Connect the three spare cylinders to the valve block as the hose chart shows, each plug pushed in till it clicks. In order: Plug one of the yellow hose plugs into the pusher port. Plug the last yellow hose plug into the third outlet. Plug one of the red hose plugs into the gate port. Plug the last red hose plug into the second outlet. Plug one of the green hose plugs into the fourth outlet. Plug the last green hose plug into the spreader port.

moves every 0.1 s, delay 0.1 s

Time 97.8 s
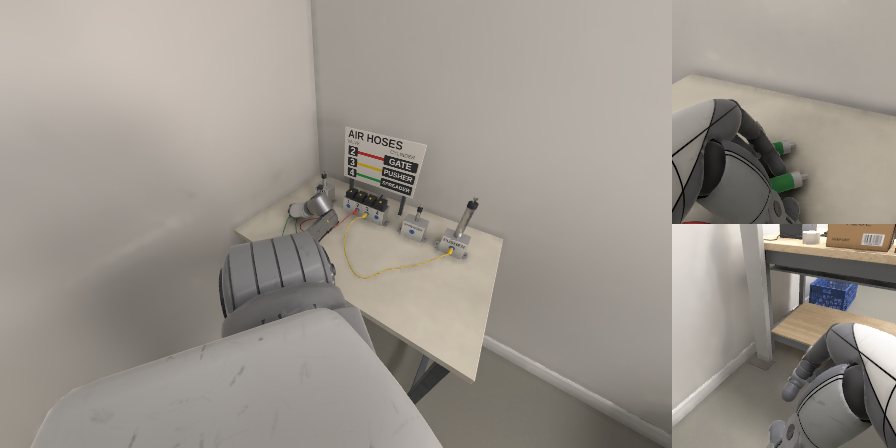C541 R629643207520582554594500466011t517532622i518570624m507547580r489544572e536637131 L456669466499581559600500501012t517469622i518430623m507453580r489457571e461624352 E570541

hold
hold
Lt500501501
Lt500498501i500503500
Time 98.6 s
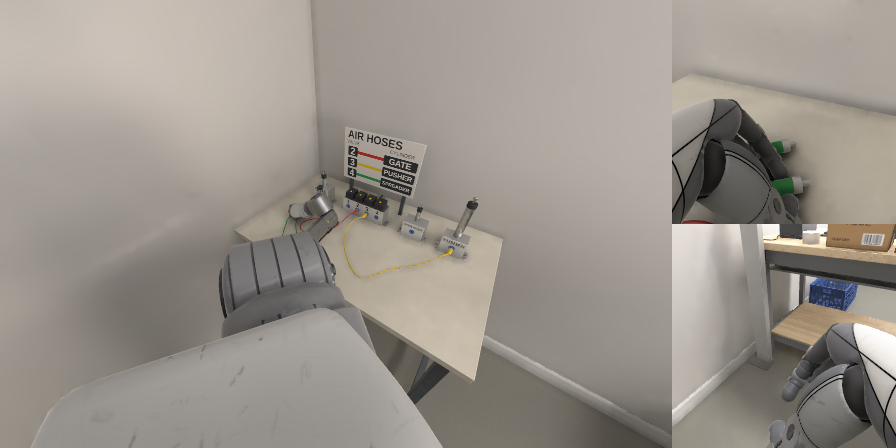C541 R629643207520582554594500466011t517532622i518570624m507547580r489544572e536637132 L456669467500581559600500501006t517466622i518434623m507453580r489457571e461624352 E570541

Li500504501
Lt500501500i500501500
Lt501490497i502511495m500500498r500500499
Lt502480492i504519489m500500496r500500497
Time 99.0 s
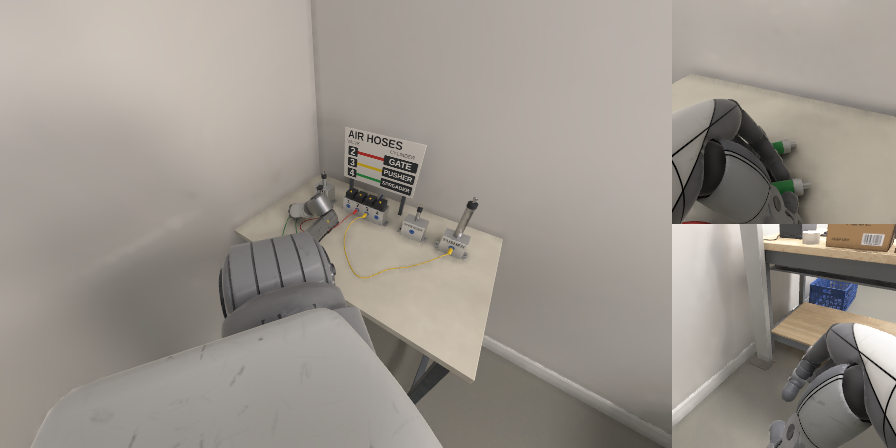C541 R629643207520582554594500466011t517532622i518570624m507547580r489544572e536637132 L456669467500581559600500501003t517464622i519437624m507453580r489457571e461624352 E570541

Lt503474489i505524485
Lt503475489m500500497r500500497
Lt503475489m500500497r500500497
Lt503476489m500500497r500500497
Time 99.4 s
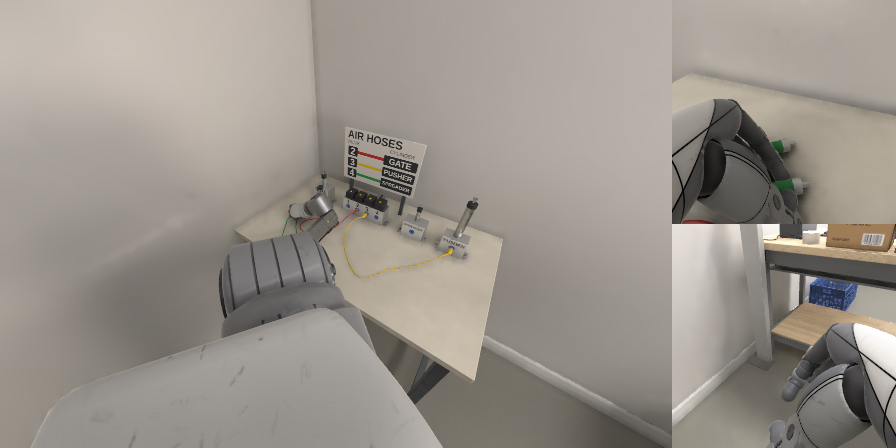C541 R629643207520582554594500466011t517532622i518570624m507547580r489544572e536637132 L456669466500581559600500501000t518462621i519439623m507453576r489457567e461624352 E570541

L499498499t503476489m500500497r500500497
L500493499t503476489m500500497r500499497
L500485499500501500500t502478491i504521487m500500497r500499497
L501476498t501483494i503516491m500500497r500499497e490496501
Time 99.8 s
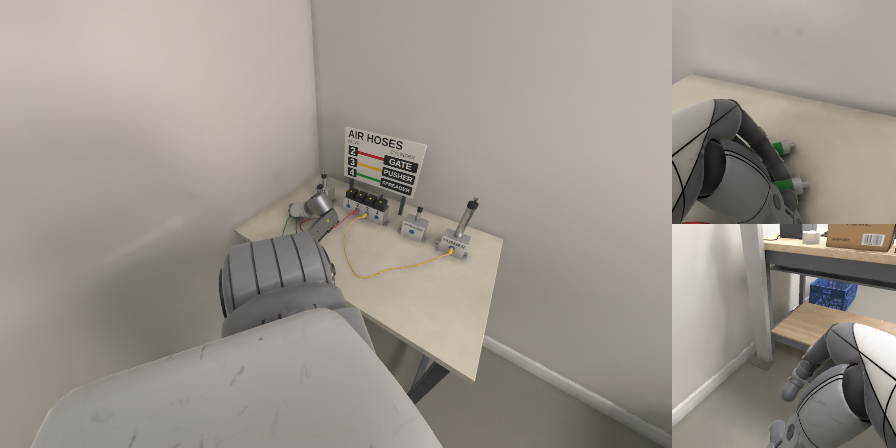C541 R629643207520582554594500466011t517532622i518570624m507547580r489544572e536637131 L456669466500581559600500501000t518462621i519439623m507453572r489456564e461624352 E570541

L506469495500503501500t501489497i502511495m500500497r500499497
L516466491500505501500t501488496i501512494m500499497r500499498
L527471487500506500500t501485494i501515492r500498499
L535482483500507500500t502482493i503517490
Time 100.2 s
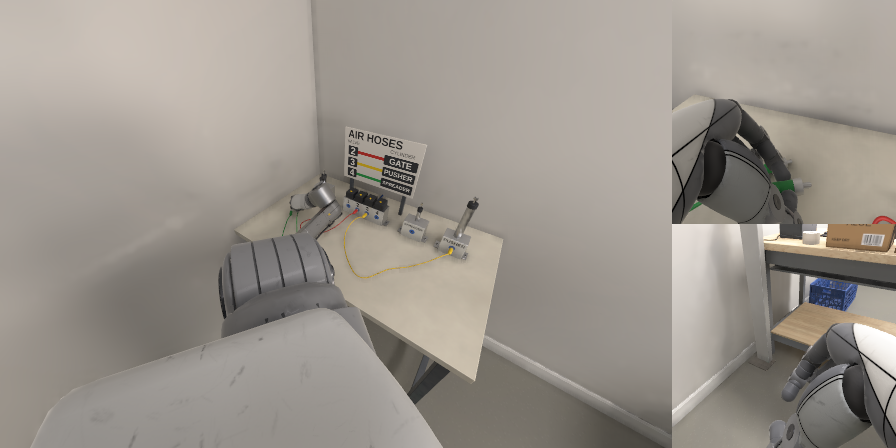C541 R629642207520582554594500466011t517532622i518570624m507547580r489544572e537637131 L460656464502581559600501496001t518463622i520439623m507452568r489455560e457623351 E570541

L540491480500508500500t502480492i504519489
L542497479500508501500t502478490i504521487e506509491
L542500480500508501500t503475489i505523485e506508492
L542501479499509500500t503475489
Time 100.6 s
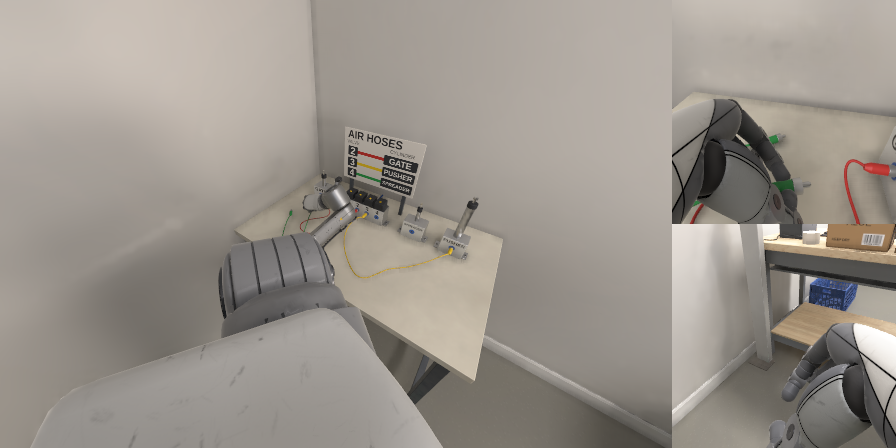C541 R629642207520582554594500466011t517532622i518570624m507547580r489544572e536637131 L476652457507581558599501486001t518462622i519439623m507452568r489453560e458627347 E570541

L542501479499510500500t502476489
L542500480500510500500t503476488
L542500479500510500500t503476488
L542500479500509500500t503476489e510505495
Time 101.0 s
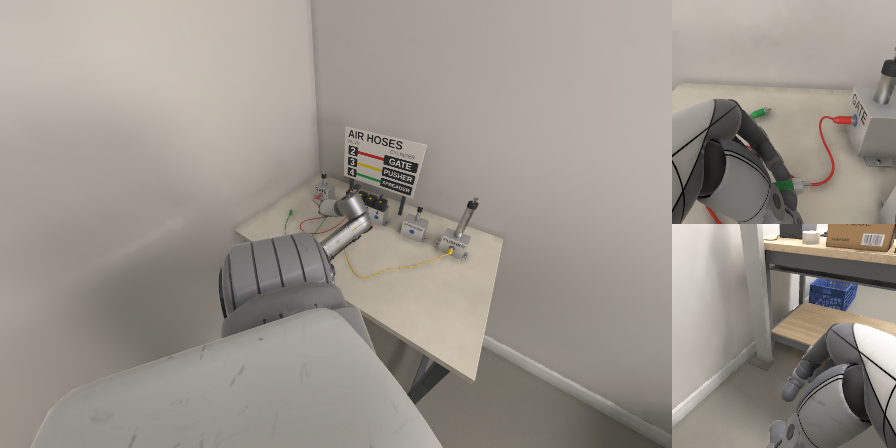C541 R629642207520582554594500466011t517532622i518570624m507547580r489544572e536637131 L495652448515581557596502472000t518462622i519439623m507452568r489453560e462631343 E570541

L542500480500509500500t503476489
L542500480500509500500t503476489
L542501481500508500500t502478490i504521487
L542503484500508501500t501483493i503516491m500499499r500499499e518504499
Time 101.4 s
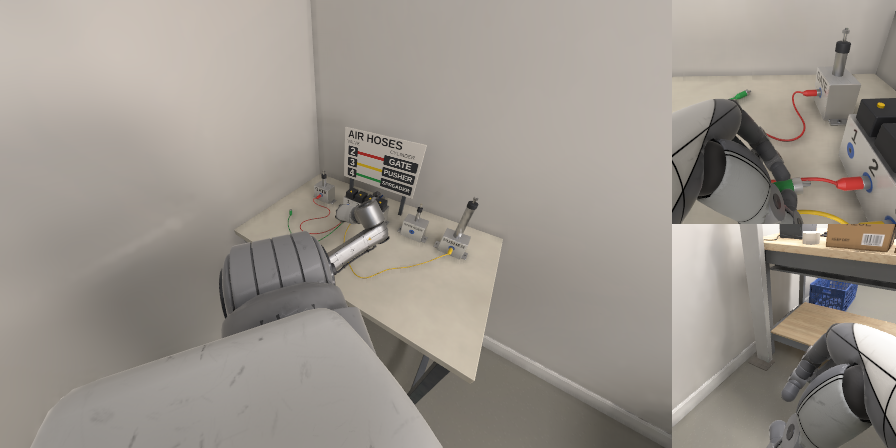C541 R628643207520582554594500466011t517532622i518570624m507547580r489544572e536637132 L516653439522581554591503458000t518462622i519439623m507452568r489453560e467634341 E570541

L541506491500508500500t501489496i502511494e519501503
L537510499499506500500t501488496i502512494e521499505
L530511507499505500500t501485494i503515492
L520511512t501482493i503517490m500501501r500501501
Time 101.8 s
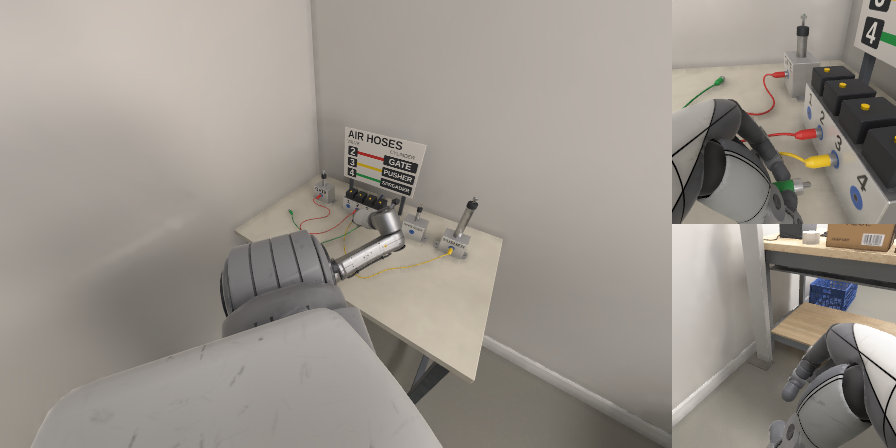C541 R628643207520582554594500466011t517532622i518570624m507547580r489544572e536637132 L534657436526582551586504450001t518462622i520439623m507451567r489453559e476635342 E570541

L511509511t502480491i502519488
L505505508501501499500t503477489i500520487
L502502504t503475488i503522486
L500500501t502480491i504518490
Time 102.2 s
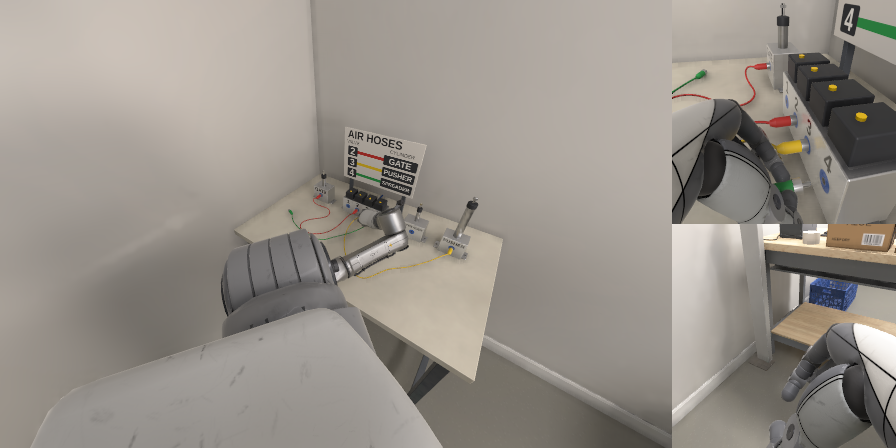C541 R628643207520582554594500466011t517532622i518570624m507547580r489544572e536637131 L538661440527582551585504448001t518462622i519440623m507452567r489453560e481633344 E570541

Lt501485494i502513493m500499499r500499499
Lt501489496i502510496
Lt501488496
Lt501488496i502510495
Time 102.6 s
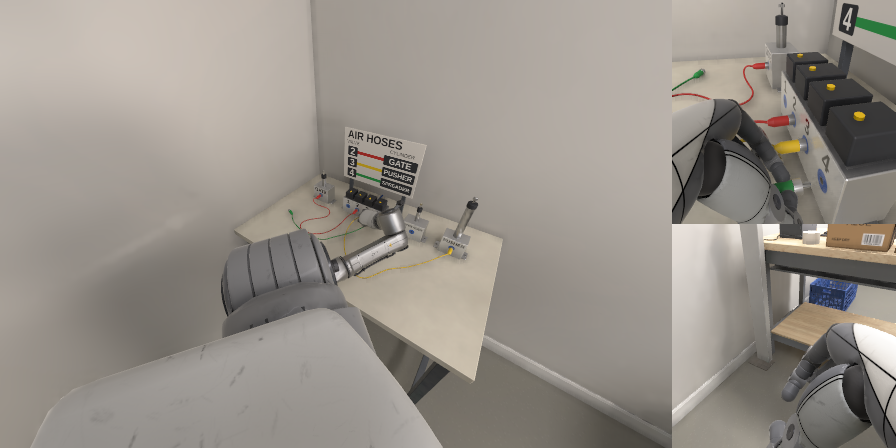C541 R628643207520582554594500466011t517532622i518570624m507547580r489544572e536637131 L539661441528582551585504447001t517463622i519439623m507451567r489453559e482633344 E570541

Lt501488495m500500501r500501501
L498498499t501488495i502511494
Lt501488495
L499499500t501488496
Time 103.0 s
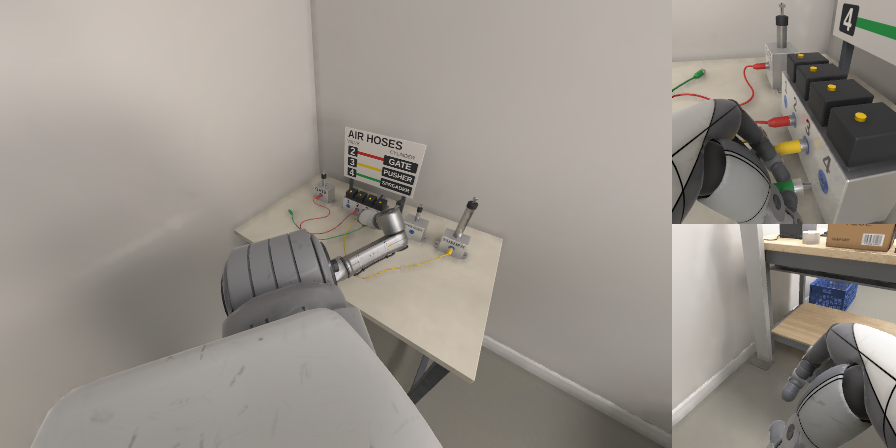C541 R628643207520582554594500466011t517532622i518570624m507547580r489544572e536637131 L538661441528582551585504447001t518463622i519439623m507451567r489453560e481633344 E570541

Lt501488496
Lt501488496
Lt501488495
L501498501498498501500t501488495
L503498503497496502500t501488495
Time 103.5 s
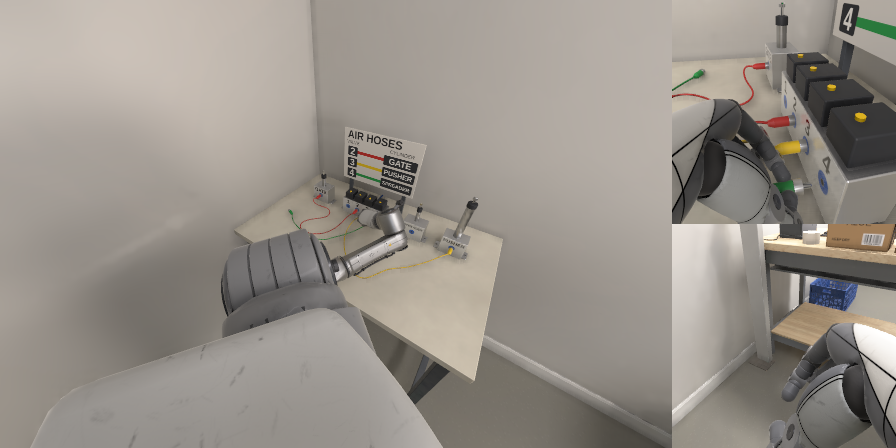C541 R628643207520582554594500466011t517532622i518570624m507547580r489544572e536637131 L538661441528582551585504447001t517463622i520439623m507451568r489453560e481633344 E570541

L503499503498497502500t501487495i502512494
L502499502t501488496i501511495
L502498502t501488496
L502498503t501488496
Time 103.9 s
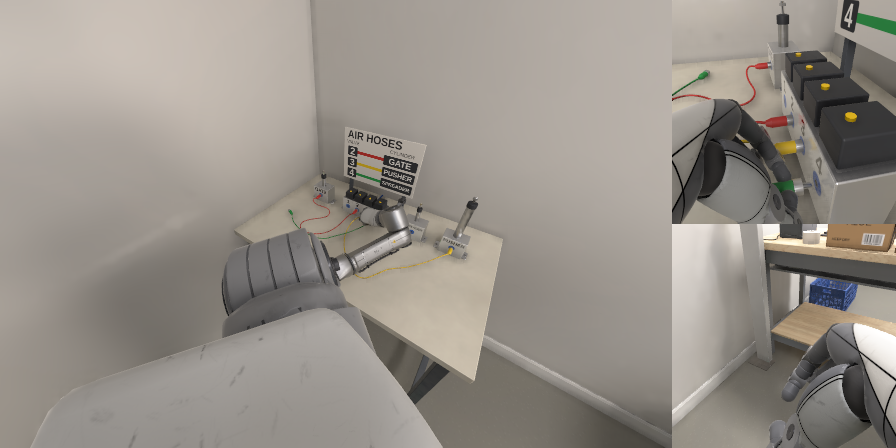C541 R628643207520582554594500466011t517532622i518570624m507547580r489544572e536637131 L539661443524584549587504451001t517463622i520439624m507451568r489453560e486632346 E570541

L502499503t501488495
L502499503t501488495i502511494
L502499503t501487495i502512494
L502499504t501484494i503514492
